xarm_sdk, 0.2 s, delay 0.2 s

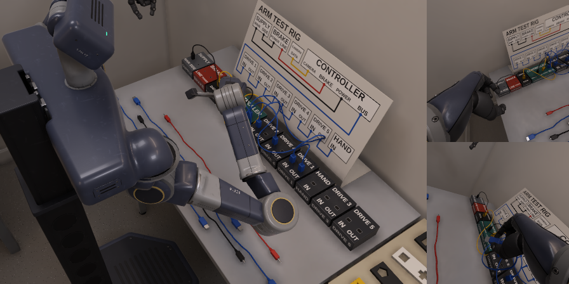R 433 34 205, 13 24 -96, 60 75 27, 2, tips 16 35 124, 16 59 125, 7 45 63, -10 43 56, -22 42 51. L 379 441 312, 0 -35 -94, -100 -1 0, 15, tips 15 -26 124, 15 -68 126, 7 -44 74, -10 -40 66, -21 -39 59. Base. Camera -115 -774 1117, 35 57 -74, 85 -53 0
right.set_servo_cartesian([433.0, 34.5, 205.4, 164.4, -2.5, 142.1])
right.set_gripper_position(22)
right.move_thumb(16.0, 34.6, 123.8)
right.move_index(15.7, 59.0, 124.9)
right.move_middle(6.9, 45.1, 63.0)
right.move_ring(-10.0, 43.4, 55.7)
right.move_little(-21.8, 41.8, 51.2)
left.set_servo_cartesian([378.7, 441.3, 312.3, 179.7, -20.4, -89.3])
left.set_gripper_position(133)
left.move_thumb(14.5, -25.9, 124.1)
left.move_index(15.2, -68.2, 125.6)
left.move_middle(6.6, -43.7, 74.4)
left.move_ring(-9.8, -40.0, 66.0)
left.move_little(-21.0, -39.4, 59.5)
base.move(0.0, 0.0, 0.0)

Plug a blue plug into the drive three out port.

right.set_servo_cartesian([458.1, -60.0, 205.8, 164.0, 6.9, 147.2])
right.set_gripper_position(0)
right.move_thumb(19.7, 61.9, 111.6)
right.move_index(21.4, 31.8, 111.1)
right.move_middle(6.9, 45.2, 63.0)
right.move_ring(-10.1, 43.7, 55.4)
right.move_little(-21.3, 41.5, 51.5)
left.set_servo_cartesian([378.8, 441.4, 312.2, 179.7, -20.3, -89.3])
left.set_gripper_position(129)
left.move_thumb(14.7, -25.5, 124.3)
left.move_index(15.1, -68.2, 125.6)
left.move_middle(6.5, -43.9, 74.5)
left.move_ring(-9.9, -39.9, 66.0)
left.move_little(-21.6, -39.4, 58.9)
base.move(0.1, 0.0, 0.0)
